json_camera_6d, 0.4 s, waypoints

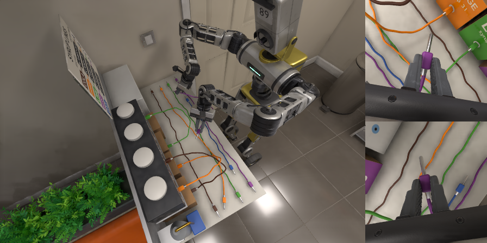R -29 -187 1057, -39 38 83, 34 -78 52, 15. L 85 42 877, -11 85 51, -92 -29 27, 15. Base. Camera 1821, -12 -51 -85
{"right": {"position": [-0.029, -0.187, 1.057], "rotation": [-0.855, -0.486, -0.179, 0.337, -0.784, 0.521], "gripper": 0.015}, "left": {"position": [0.085, 0.042, 0.877], "rotation": [-0.379, 0.440, -0.814, -0.918, -0.287, 0.272], "gripper": 0.015}, "base": [0.000, 0.000, 0.000]}

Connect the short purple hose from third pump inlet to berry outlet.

{"right": {"position": [-0.047, -0.095, 1.062], "rotation": [-0.918, -0.182, -0.351, -0.088, -0.771, 0.631], "gripper": 0.000}, "left": {"position": [0.008, 0.035, 0.853], "rotation": [-0.614, 0.336, -0.714, -0.704, -0.644, 0.301], "gripper": 0.000}, "base": [0.000, 0.000, 0.000]}
